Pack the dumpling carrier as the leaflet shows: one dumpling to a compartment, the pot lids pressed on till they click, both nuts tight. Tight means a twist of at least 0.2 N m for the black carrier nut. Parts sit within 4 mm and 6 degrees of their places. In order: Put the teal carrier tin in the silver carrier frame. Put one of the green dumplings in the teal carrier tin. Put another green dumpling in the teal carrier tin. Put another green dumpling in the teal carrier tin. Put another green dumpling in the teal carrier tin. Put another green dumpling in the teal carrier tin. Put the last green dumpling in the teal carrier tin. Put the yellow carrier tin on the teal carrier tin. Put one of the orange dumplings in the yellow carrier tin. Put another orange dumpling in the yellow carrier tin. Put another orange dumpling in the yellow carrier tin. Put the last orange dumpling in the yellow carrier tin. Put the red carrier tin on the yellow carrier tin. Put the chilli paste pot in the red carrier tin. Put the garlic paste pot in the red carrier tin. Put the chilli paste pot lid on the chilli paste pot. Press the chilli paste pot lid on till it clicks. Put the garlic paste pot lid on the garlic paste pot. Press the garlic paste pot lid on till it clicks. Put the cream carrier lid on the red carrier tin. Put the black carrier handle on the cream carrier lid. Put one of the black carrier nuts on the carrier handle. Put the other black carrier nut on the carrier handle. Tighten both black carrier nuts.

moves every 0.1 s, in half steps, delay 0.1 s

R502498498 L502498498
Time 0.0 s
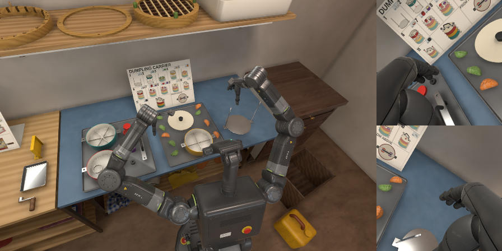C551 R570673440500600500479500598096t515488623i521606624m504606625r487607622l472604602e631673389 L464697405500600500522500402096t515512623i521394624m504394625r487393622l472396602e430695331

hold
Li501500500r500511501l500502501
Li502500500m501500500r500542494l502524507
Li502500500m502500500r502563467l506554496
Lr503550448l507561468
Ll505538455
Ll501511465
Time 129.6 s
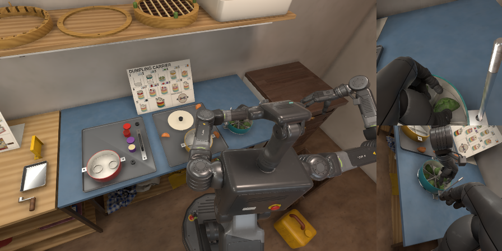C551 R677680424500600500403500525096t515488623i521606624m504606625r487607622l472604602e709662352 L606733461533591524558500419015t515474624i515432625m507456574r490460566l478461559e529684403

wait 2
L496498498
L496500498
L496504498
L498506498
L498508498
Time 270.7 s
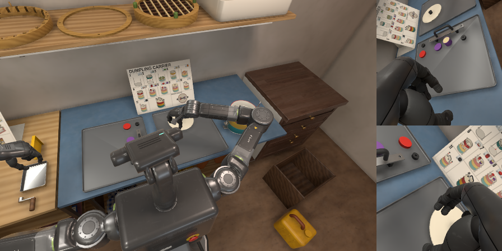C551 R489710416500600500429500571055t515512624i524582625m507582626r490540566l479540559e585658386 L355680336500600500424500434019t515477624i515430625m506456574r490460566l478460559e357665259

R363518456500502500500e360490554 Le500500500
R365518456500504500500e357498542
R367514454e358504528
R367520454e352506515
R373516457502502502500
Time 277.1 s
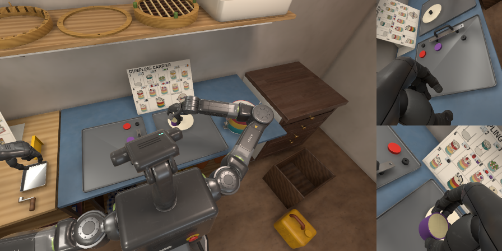C551 R495699417499600501437499577034t515521624i524570626m506570625r490543556l478541551e589655383 L355680336500600500424500434019t515477624i515430625m506456574r490460566l478460559e357665259

R643468547498504498500
R645466547500504500500
R643468547500504500500
R643468547500504500500
R643468547500504498500
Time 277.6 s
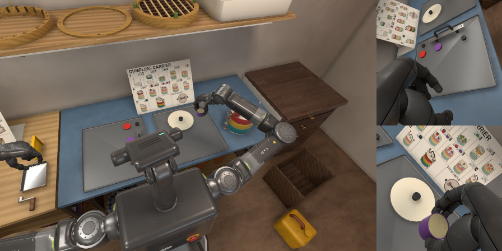C551 R530691429499600500440499580034t515521624i524570626m506570625r490543556l478541551e608661365 L355680336500600500425500434019t515477624i515430625m506456574r490460566l478460559e357665259

R645468547500504498500
R643466547500504498500
R643468547500504500500t502512498i498494498
R641468546500504500500
R643468547500504498500
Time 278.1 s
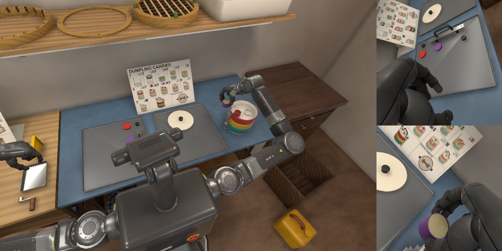C551 R565684440500600500442500582034t515521624i524570625m506570625r490543556l478541551e613664357 L355680336500600500425500434019t515477624i515430625m506456574r490460566l478460559e357665259

R643468547500504498500e486478521 Le500502500
R637488546500504498500
R627524543
R596574533500502498500
R557614520
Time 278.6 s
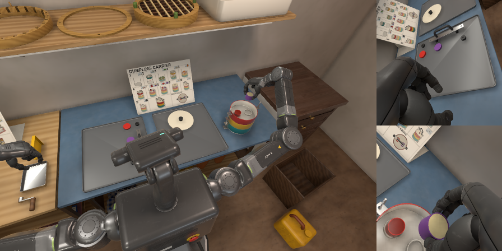C551 R599680451499600500445500583034t516520624i523570625m506570625r490543556l478541551e610660362 L355680336500600500425500434019t515477624i515430625m506456574r490460566l478460559e357665259

R523626508502502498500
R504610500
R498570500t499512498i500494499
R496532500
R498508500
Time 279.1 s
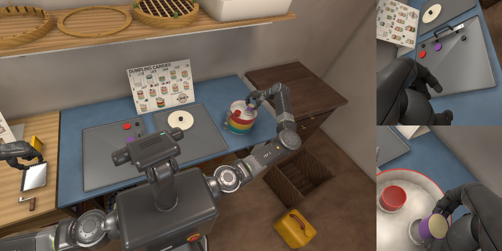C551 R607706454499600500445499584034t516520624i523570625m506570625r490543556l478541551e611666360 L355679336500600500424500434019t515477624i515430625m506456574r490460566l478460559e357665259

hold
hold
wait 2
R496498500
hold
R496498500
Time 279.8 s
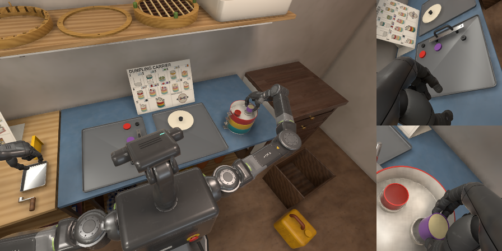C551 R607707454500600501445499584034t515520624i524570625m506570625r490543556l478541551e612666359 L355680336500600500424500434019t515477624i515430625m506456574r490460566l478460559e357665259

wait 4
R500500502
R500504502
R498508502
R498510500
R498508498
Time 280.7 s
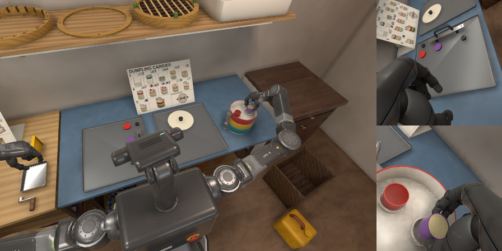C551 R607708454500600501445499584034t515520624i524570625m506570625r490543556l478541551e611666359 L355680336500600500424500434019t515477624i515430625m506456574r490460566l478460559e357665259

R500508498
R500508500
R500510500
R498508500
R498508500
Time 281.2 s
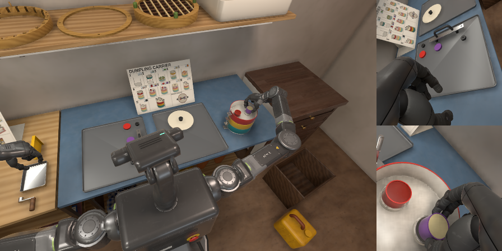C551 R607711454500600501445499584034t515520624i524570625m506570625r490543556l478541551e612666359 L355680336500600500424500434019t515477624i515430625m506456574r490460566l478460559e357665259

R500508500
R500510500
R500510500
hold
R498502500
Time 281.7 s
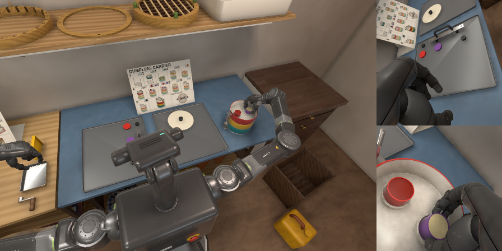C551 R607713454500600501445499584034t515520624i524570625m506570625r490543556l478541551e612667359 L355680336500600500424500434019t515477624i515430625m506456574r490460566l478460559e357665259

hold
hold
R500498498
Rt501510499i499496500m500496499
Rt500503500i500499500m500499500
Rt500499500i500501500m500501500
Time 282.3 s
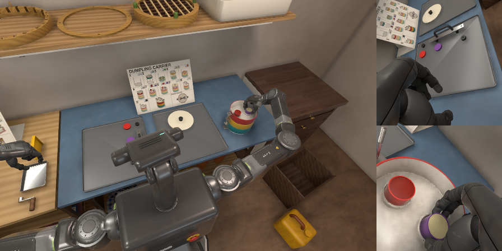C551 R607714454500600501445499584035t515520624i524570625m506570625r490543556l478541551e612667359 L355680336500600500424500434019t515477624i515430625m506456574r490460566l478460559e357665259

Rt500499500m500501500
Rt500498500i500502500m500502500
Rt500498500i500502500m500502500
Rt500495500i500506500m500506500r500499501l500499501
Rt500497500r500500503l501498503
Rr500499504l501498505
Rr500497504l500499504
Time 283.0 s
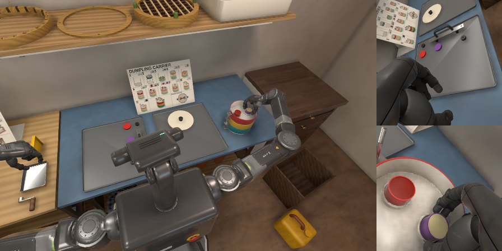C551 R606714454500600501445499584047t515515625i524577625m506577626r490542557l478540552e612667359 L355680336500600500424500434019t515477624i515430625m506456574r490460566l478460559e357665259

Ri500501500r500498505
Rr500500504l500500502
Rr500500504
Rr500500502l501500502
Rr500500502
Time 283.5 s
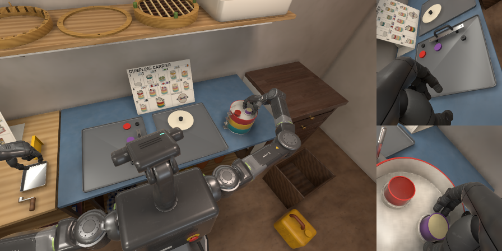C551 R606714454500600501445499584048t515515625i524578625m506578626r490541564l478539557e612667359 L355680336500600500424500434019t515477624i515430625m506456574r490460566l478460559e357665259

Rr500500501l500500502
R500488500t500495500i500505500m500506500
R500468500i500506500l500500501
R498438500
R498408500t500498500
R488388499
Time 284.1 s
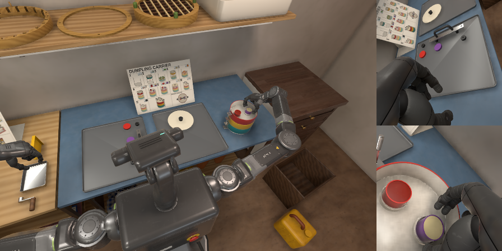C551 R607708454500600501445499584058t515510625i524584625m506583626r490540566l478539559e612666359 L355680336500600500424500434019t515477624i515430625m506456574r490460566l478460559e357665259

R468374498m500501500
R430394495
R388440492498498500500
R360492490498496498500
R350522491500494500500
